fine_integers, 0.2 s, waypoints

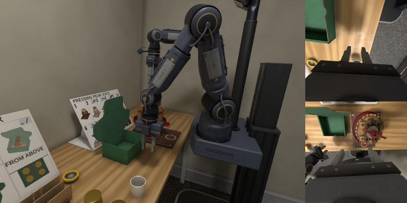R 422 63 392, 0 0 -100, 5 -100 0, 75. L 313 340 122, 0 0 -100, -100 -2 0, 32. Base. Camera 83 915 482, 35 -91 -24, -93 -37 6
42190,6305,39248,-31385,-822,12,7472,31254,34017,12223,22385,-22020,-69,3226,0,0,0

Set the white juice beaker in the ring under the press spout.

42225,6207,39195,-31470,-803,61,7472,31254,34017,12223,22390,-22044,57,3226,-1322,3290,15
